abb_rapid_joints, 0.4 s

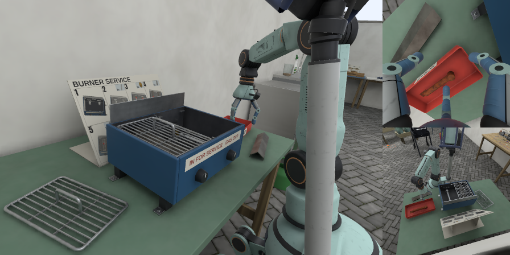R joints 34 -11 111 11 74 -64, 308 -152 888, -6 10 -99, 90 44 -1, 99, tips 0 -58 147, 50 29 146, -50 29 146. Torso joints 19. Base. Camera -52 696 1173, 55 -75 -36, -78 -62 10
MoveAbsJ [34.5,-10.9,111.2,11.3,74.3,-63.8], vmax, fine, tool0;
g_MoveTo 99.5;
Set_thumb [0.0,-58.0,146.7];
Set_index [49.6,28.5,146.2];
Set_middle [-50.2,29.1,146.4];
Set_torso [18.9];
Set_base [0.0,0.0,0.0];

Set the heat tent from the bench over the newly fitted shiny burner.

MoveAbsJ [44.5,-11.6,121.4,10.9,63.2,-67.1], vmax, fine, tool0;
g_MoveTo 99.4;
Set_thumb [0.0,-57.7,146.5];
Set_index [49.8,28.7,146.2];
Set_middle [-50.5,29.0,146.3];
